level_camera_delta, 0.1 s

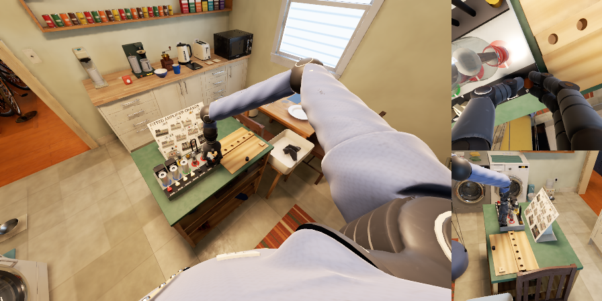R -76 796 602, 0 100 1, 98 -1 21, 8, tips 0 -16 176, 15 13 178, -15 15 178. Base. Head -17 49. Camera 1722, 1 76 65, 100 -1 0

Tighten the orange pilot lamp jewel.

R500500500500520500492t500513494i500491496m500488495 B500500500
